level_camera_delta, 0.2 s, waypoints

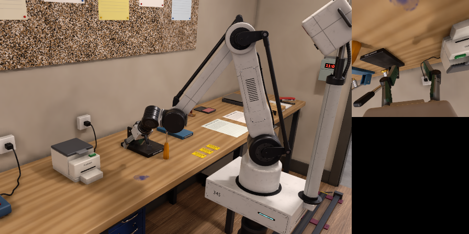R -181 619 1350, -39 75 53, -80 0 -60, 72. Base. Camera 751, 1 33 94, 100 -4 0

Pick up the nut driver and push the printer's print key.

R573511521500522500500 B500500500
